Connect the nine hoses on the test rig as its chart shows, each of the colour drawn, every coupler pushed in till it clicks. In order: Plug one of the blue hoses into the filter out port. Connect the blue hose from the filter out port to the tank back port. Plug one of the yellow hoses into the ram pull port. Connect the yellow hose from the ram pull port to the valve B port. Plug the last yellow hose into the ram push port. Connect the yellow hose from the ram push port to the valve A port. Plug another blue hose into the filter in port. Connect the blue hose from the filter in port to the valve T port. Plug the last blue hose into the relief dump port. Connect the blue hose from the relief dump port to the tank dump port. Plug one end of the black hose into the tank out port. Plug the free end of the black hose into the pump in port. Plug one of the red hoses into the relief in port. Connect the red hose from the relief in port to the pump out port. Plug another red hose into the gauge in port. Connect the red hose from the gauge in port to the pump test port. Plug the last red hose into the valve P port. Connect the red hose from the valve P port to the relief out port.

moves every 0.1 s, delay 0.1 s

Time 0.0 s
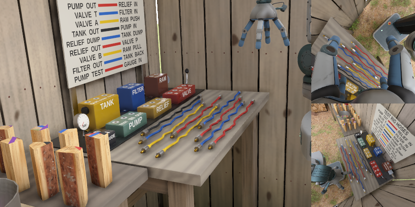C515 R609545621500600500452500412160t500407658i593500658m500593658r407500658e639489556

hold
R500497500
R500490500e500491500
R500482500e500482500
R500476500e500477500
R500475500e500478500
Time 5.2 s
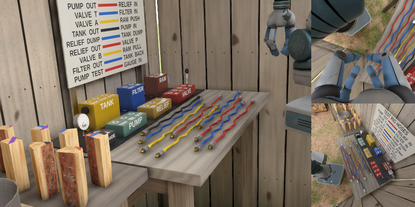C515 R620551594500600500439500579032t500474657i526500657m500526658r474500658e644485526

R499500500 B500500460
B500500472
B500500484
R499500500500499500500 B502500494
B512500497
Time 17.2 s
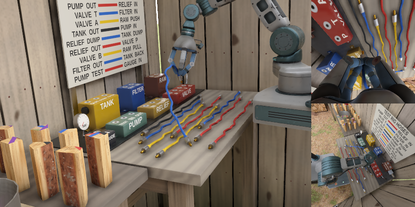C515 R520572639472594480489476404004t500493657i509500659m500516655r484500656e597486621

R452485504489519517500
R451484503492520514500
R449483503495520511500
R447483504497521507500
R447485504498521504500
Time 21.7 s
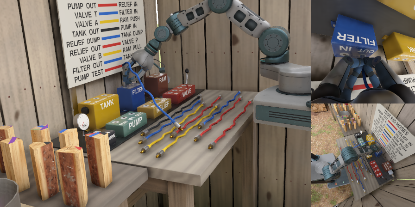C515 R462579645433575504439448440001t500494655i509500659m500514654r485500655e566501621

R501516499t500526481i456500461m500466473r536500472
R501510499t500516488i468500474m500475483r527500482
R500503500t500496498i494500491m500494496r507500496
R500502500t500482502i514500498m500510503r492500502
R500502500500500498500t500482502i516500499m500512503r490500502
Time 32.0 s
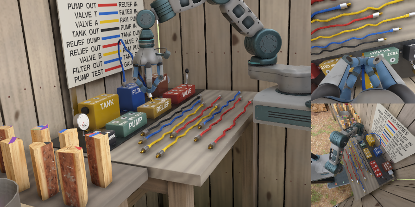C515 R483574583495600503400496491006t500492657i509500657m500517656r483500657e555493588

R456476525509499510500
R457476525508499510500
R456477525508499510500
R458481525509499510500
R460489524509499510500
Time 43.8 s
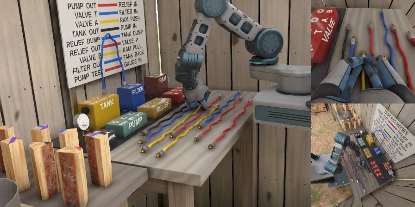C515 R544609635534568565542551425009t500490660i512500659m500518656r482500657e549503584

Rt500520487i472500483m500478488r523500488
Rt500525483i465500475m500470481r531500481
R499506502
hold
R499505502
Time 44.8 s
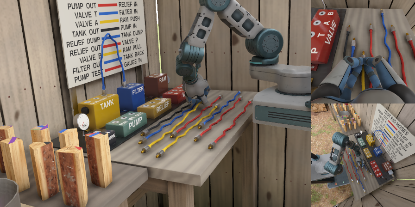C515 R545603635531573561540548422004t500492658i509500658m500516655r485500656e554498586

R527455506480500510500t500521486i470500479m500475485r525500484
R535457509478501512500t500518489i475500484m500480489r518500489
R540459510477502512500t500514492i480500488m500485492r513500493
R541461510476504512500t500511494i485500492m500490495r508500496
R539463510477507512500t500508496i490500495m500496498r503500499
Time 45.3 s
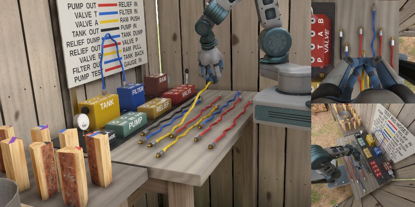C515 R561581638515595529532523408004t500492658i509500658m500515656r487500655e600477601

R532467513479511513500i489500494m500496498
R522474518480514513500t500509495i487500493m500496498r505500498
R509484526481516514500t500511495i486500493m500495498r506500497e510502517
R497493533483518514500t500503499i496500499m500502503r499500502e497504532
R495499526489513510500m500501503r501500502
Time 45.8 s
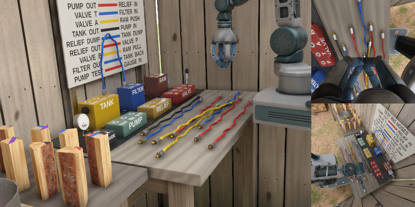C515 R571568646493599493508493401002t500491659i510500659m500512655r487500655e625476603

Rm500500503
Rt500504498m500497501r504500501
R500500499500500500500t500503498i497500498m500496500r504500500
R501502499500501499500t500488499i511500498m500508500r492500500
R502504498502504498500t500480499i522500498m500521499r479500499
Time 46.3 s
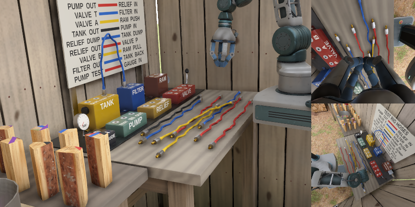C515 R570568651486598487500487401004t500490659i511500660m500513658r487500659e623477610

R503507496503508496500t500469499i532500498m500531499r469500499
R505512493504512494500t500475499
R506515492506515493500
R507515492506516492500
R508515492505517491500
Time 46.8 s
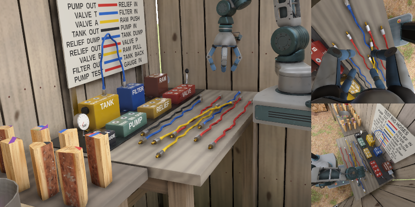C515 R573574648493600496480495402067t500457658i543500657m500543657r457500658e623476606

R507516492505517491500
R506517491504516490500
R506516491503516490500
R507516492503517490500
R507517492502517490500
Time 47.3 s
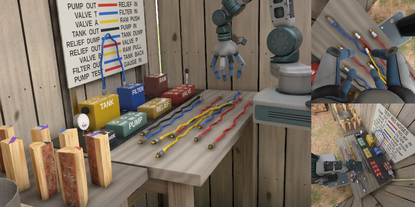C515 R577582644510599503451507413069t500456658i544500657m500544657r456500658e618476605

R507516492502516490500
R507517492501516490500
R507516492500516490500
R507516493499517490500
R506516493499516490500
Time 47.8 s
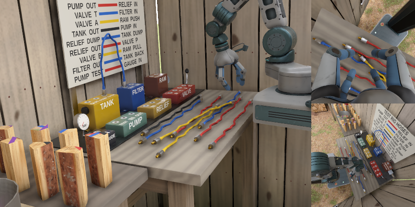C515 R582591640529596499430520432069t500456658i544500657m500544657r456500658e605478609

R506516493499515491500
R505513494499513493500
R504509496499509495500
R503505498499505497500
hold
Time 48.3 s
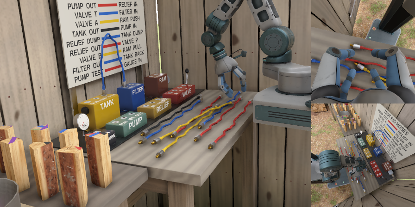C515 R585598636540591489419530449069t500456658i544500657m500544657r456500658e594482615

hold
R500500500500500500500
hold
hold
hold
R501505501501498503500
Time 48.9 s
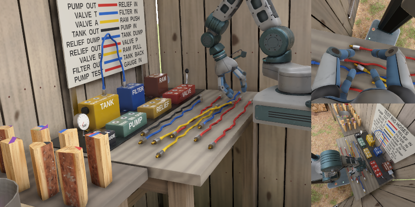C515 R585598636541591488419530450069t500456658i544500657m500544657r456500658e593482616

R502511502502496507500
R503515502502496508500
R502518501502496508500
R501517501501497505500
R500514501500498502500
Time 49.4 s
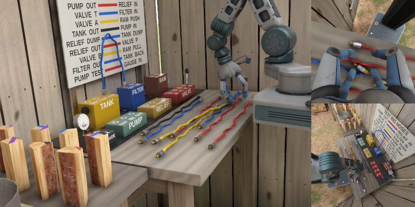C515 R586605637531595493419522445069t500456658i544500657m500544657r456500657e595482617

R500508501500495500500
R499502502500490500500
R498500503500486500500
R498500504500483501500
R498500504500481500500
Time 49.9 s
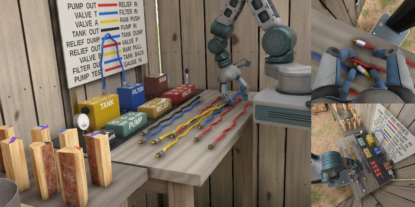C515 R585608639531595498429522433069t500456658i544500657m500544657r456500657e593484618

R498500504500480500500
R497500504501480500500
R498500504501480500500e505501494
R498500504500481500500e508500495
R499500504500482500500e506501496
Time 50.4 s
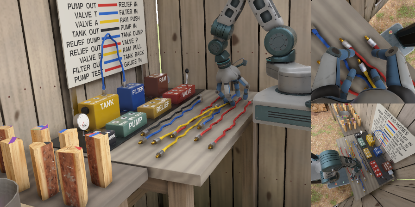C515 R584608641529595510458522412070t500456658i544500657m500545657r456500657e593483615

R498500504500484500500e505500496
R498499503500487500500e506501497
R500494502500493500500m500499500
R500488500501497500500t500506500i495500500m500494500r505500500
R497486497502497497500t500512500i489500500m500488500r512500500
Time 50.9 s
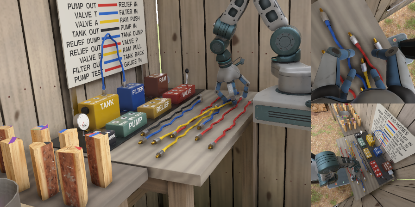C515 R583606643527595516478522405069t500456658i544500657m500544657r456500657e597483613

R495487495504495493500t500512500i489500500m500488500
R493490493506492490500t500513500i489500500m500488500r512500500
R491493492508490488500t500506500i490500500m500493500r505500500
R491496491510489487500t500505500i496500500m500495500r505500500e469510482
R491497491511490487500i495500500m500496500r504500500
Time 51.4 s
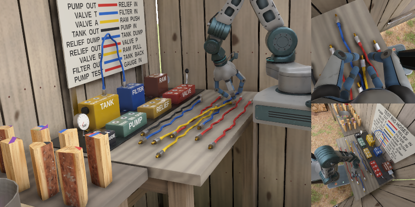C515 R580600640537588529495534406038t500472658i529500657m500529657r470500657e591483607

R493496492510491490500t500504499i497500499m500495499r505500499
R493497493507492492500t500510496i487500495m500487495r513500495
R497498496504495495500t500500499i499500500m500499500r501500500
Rt500497501
hold
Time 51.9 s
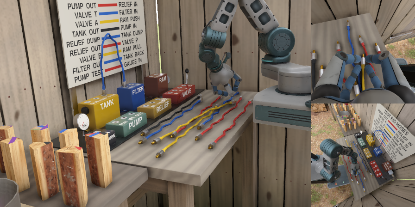C515 R577599637544577546513545412024t500478656i522500655m500521655r478500655e579487598

R500501500
hold
hold
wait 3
R501504499501501499500
R501509499502501498500
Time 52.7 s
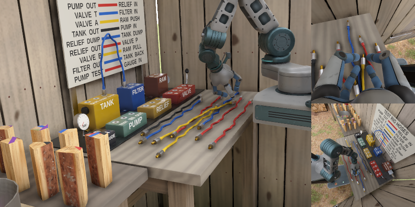C515 R577599637544577546513545412032t500474657i526500657m500525657r474500657e579487598

R501515499502501498500
R501518498502501499500
R501516499501501499500
R500512499
R499509500
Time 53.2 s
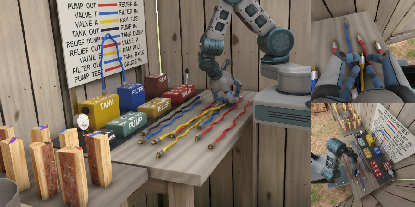C515 R578606636548574547513548413032t500474657i526500657m500525657r474500657e570493596

R500507500
R499504502
R498503504t500505500i496500500m500496500r502500501
R499503503
R501503501t500505500m500497501r500500502
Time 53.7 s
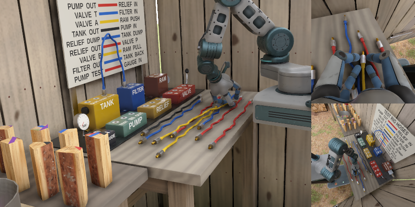C515 R577609637547574547513547413030t500475658i525500657m500524657r479500655e568495597

R502503500500500500500t500505500i496500500m500497501r500500502
Rt500505500i496500501m500502501r501500502
R502502501t500505500r496500502
Rt500505500i495500500m500503500
Rt500505500i494500500r495500501
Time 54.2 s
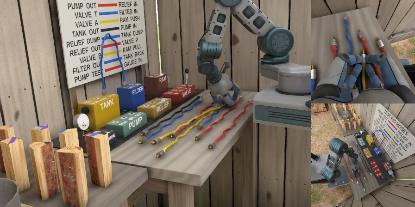C515 R577609637547575547512548413018t500483658i520500658m500520657r482500656e568495597

Rt500505500i494500500
Rt500505500i495500500
Rt500505500i494500500
Rt500506500i494500500
Rt500504499i493500499
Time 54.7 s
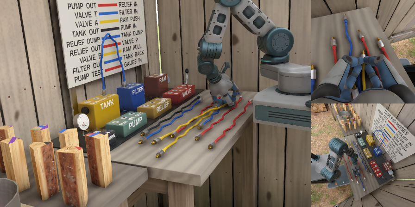C515 R577609637547575547512548413012t500490658i513500658m500521657r481500655e568495597

Rt500501499i492500499
Ri491500498
Rt500507497i490500495m500496499r501500500
Rt500509496i488500493m500494498r504500499
Rt500509496
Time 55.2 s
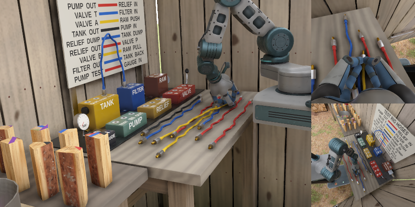C515 R577609637547575547512548413012t500490659i510500660m500521657r481500655e568495597

hold
hold
Rt500508496
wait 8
R502495501499500500500
R502488501497500502500
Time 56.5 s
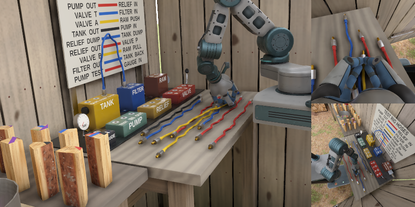C515 R577609637547575547512547413008t500491658i511500659m500519656r484500655e568495597

R505477504495500505500t500508496m500496498
R506471506494500506500t500509496i486500493m500496499r503500499
R505480505495500504500t500503499i495500498m500504503r495500503
R502493502m500501503r499500503
Rm500500503
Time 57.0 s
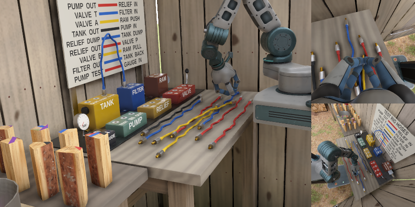C515 R579599639541582541509541409007t500491659i511500660m500517657r483500657e584485601

Rm500497501r503500501
Rt500491498i507500497m500502500r499500500
R499500499501500499500t500481500i515500498m500511500r490500500
R498500498503499497500t500484499i514500498m500511500r490500500
R497500497505499495500e488509492
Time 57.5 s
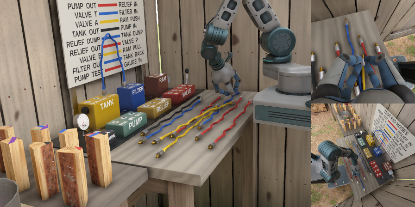C515 R579599639542581542510542410022t500479658i519500658m500520658r479500657e583485601

R496500496506499495500t500498499
R498500497505499496500
R498500498504499497500
R499500499
hold
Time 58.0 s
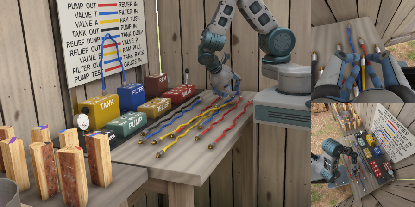C515 R578599637547573549515548414032t500474657i526500658m500526658r474500658e576489596

hold
hold
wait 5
R502504501497500502500
R504509502494500505500
R506514504492500508500
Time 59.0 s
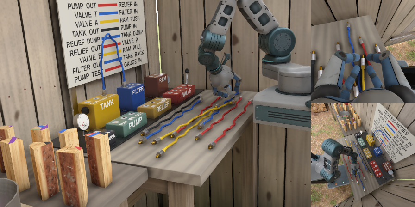C515 R578600637546576547514546412032t500474657i526500658m500526658r474500658e577489597

R506517504491500508500
R504516502494500506500
R502513501
R502507498
R503502497
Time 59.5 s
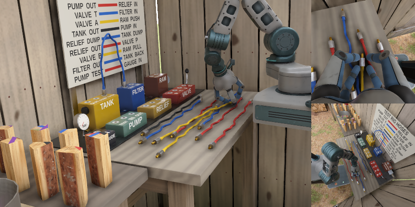C515 R580608638538584539510539408032t500474657i526500658m500526657r474500658e581489602

R506500494
R508500493e508500497
R507500493e509501497
R505499495m500502501e506500498
R501495498e507498498
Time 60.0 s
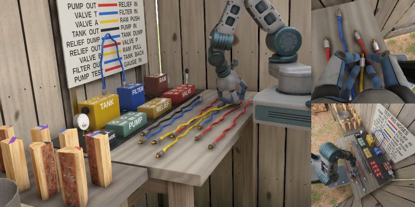C515 R583608635538584539510539408031t500474657i526500658m500525657r474500658e584488600

R499491500500501499500e511498499
R499488500502502497500m500501500e502499498
R497487498505503494500e491500493
R494489497508504491500
R494492497510504490500m500499500
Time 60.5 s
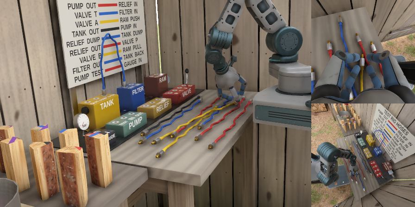C515 R582602635544579542509542410033t500474657i526500658m500527658r474500658e585488599

R495495498509504491500
R496496497507503493500
hold
R500499500501500498500
hold
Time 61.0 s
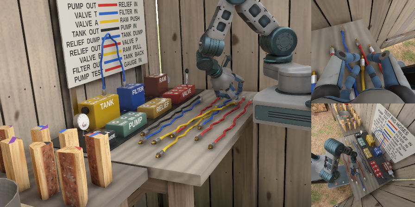C515 R581600634555568548510552415032t500474657i526500658m500526658r474500658e573493594

R500500500500500500500
hold
hold
hold
R499504500498500502500
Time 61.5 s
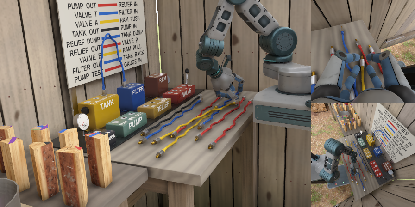C515 R581600634555568548511552415032t500474657i526500658m500526658r474500658e573493594

R499508501497499504500
R500512501497499504500
R500515501497499503500
R499514500
R500510500
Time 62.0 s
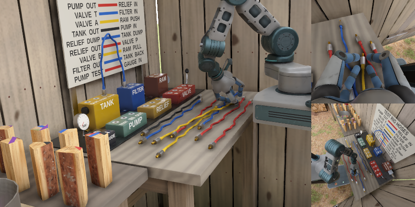C515 R581605634551573546509548413032t500474657i526500658m500526658r474500658e574494596

R500507500
R500504500t500505500i495500500m500494500r505500500
R500503500
R500503500t500505500i495500500m500494500r505500500
R500503500t500505500i494500500m500494500r505500500
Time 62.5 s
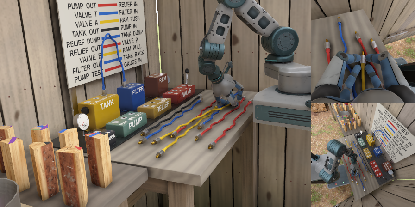C515 R580609634551573546509548413023t500478657i522500658m500521658r478500658e571496596

R500503500t500505500i495500500m500494500r505500500
R500503500t500505500i495500500m500500499r499500500
R500504500t500505500i494500500
R500506501t500505500i494500500m500501499
R500506500t500505500i494500500
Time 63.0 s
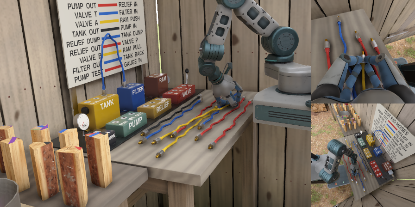C515 R580609634551573546509548413013t500485658i515500658m500518657r481500656e571497596

Rt500505500i494500500m500502501
Rt500505500i494500500r497500502
Rt500502499i497500499m500501501r498500501
Rt500510494i485500491m500489495r510500496
Rt500518489i473500482m500477488r522500489
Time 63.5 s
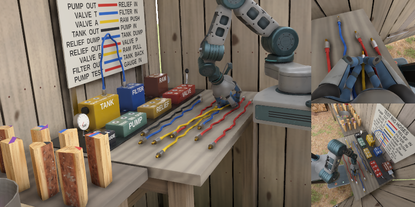C515 R580609634551573546509549413010t500489658i511500659m500518656r481500656e570497596

Rt500523485i466500475m500469481r530500482
hold
hold
hold
R500498501499500501500
R501491501497500503500
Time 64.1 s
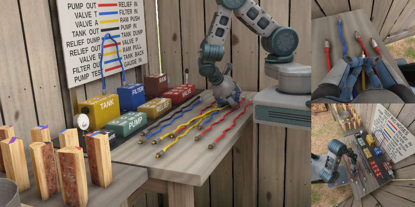C515 R580610634551573546509548413006t500491657i509500658m500516656r483500656e571497596

R504479503495500505500
R508469506493500508500t500518489i471500480m500474484r525500485
R515464513490500511500t500516491i475500484m500478487r521500488
R522465520488500513500t500518490i472500481m500475485r524500486
R530468527487501515500t500520488i470500478m500472482r527500483
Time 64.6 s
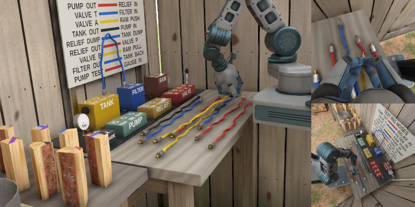C515 R583598637542583538504540408006t500491656i509500657m500516656r483500656e590484601

R535473531485502516500t500521486i468500476m500470480r529500481
R538475533485504517500
R537475534486506517500
R529476533486508518500t500520487
R518479533487511518500
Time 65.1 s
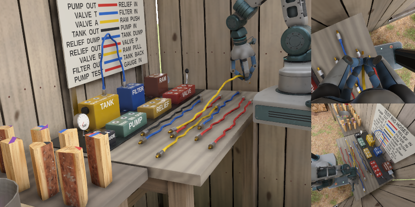C515 R602582654513599509489511401005t500492657i509500657m500516656r483500656e633476604

R500482532488513519500
R484486529488514520500e507509531
R469489526489514520500e502512537
R459491525490514521500
R452492524491514522500
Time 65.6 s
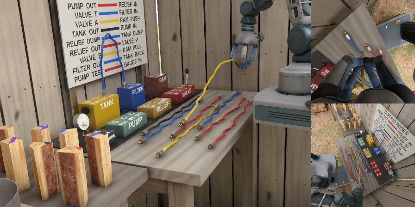C515 R597574667482598490469485406005t500492657i509500657m500516656r483500656e637480616

R451493523492515522500
R451492522494515520500
R450492522495515517500
R448492522497515513500
R448492522498515509500
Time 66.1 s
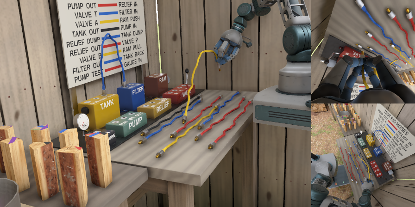C515 R572569680447584488456461419005t500492657i509500657m500516656r483500656e632486632

R448492521499515506500
R448492522500515503500
R448492522500514501500
R448491521500514501500
R448491521500514501500
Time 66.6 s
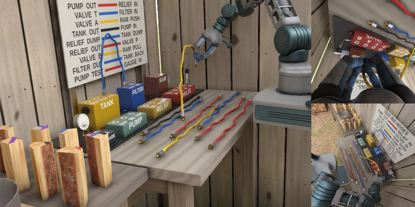C515 R544564694439579504438455435005t500492657i509500657m500516656r483500656e615489637

R448491522501514500500
R449492522501511500500
R449493521500509500500
R451499521500506500500
R453506518500504501500
